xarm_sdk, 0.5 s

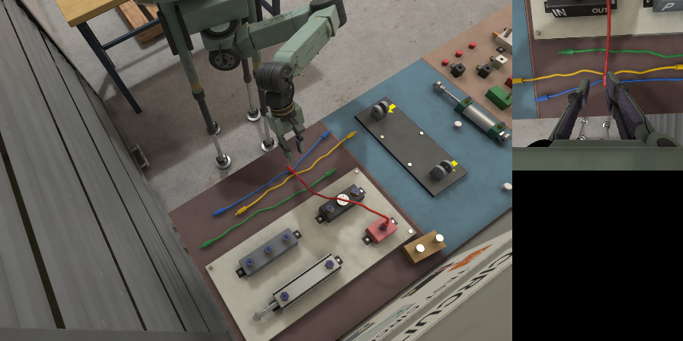R 681 70 100, 36 8 -93, 18 -98 -1, 27. Base. Camera 1121 -121 960, -44 7 -90, 33 94 -9
arm.set_servo_cartesian([681.0, 69.8, 100.1, -179.3, -21.4, 10.3])
arm.set_gripper_position(189)
base.move(0.0, 0.0, 0.0)

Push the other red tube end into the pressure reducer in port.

arm.set_servo_cartesian([678.8, 47.7, 79.3, -178.1, -16.3, 10.9])
base.move(0.1, 0.0, 0.0)
